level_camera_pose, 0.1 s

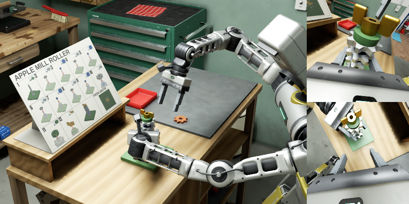R 51 814 1441, -30 91 -28, -68 0 73, 70. L -25 903 1392, 14 31 94, 99 -1 -15, 57. Base. Camera 1008, 0 49 87, 100 1 0
R513704610470591472432500573070 L494726598514531594599499485057 B500500500

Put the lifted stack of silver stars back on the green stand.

R513703610 L494728598514531594599500485042
